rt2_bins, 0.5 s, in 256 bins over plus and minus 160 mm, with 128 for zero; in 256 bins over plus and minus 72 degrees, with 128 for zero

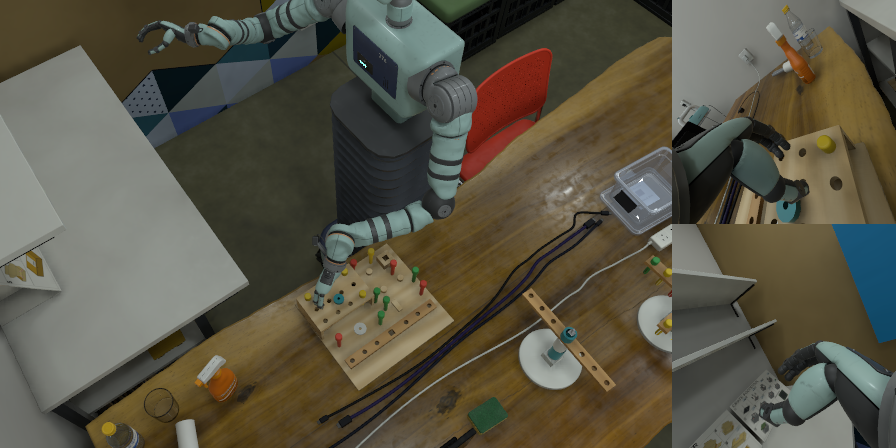R 526 -429 579, 97 -4 -23, -1 -99 15, 42, tips 13 12 104, 18 67 105, 3 67 105. L 479 293 126, 5 -2 -100, -85 -52 -3, 43, tips 12 -11 104, 18 -67 105, 3 -66 105. Base. Camera 849 931 1809, -28 -41 -87, -80 60 -3

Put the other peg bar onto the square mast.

0 128 128 128 128 128 128 121 128 128 128 128 128 128 128 128 128 70 203 132 116 121 181 121 128 128 128 128 128 128 128 128 128 128 128 128
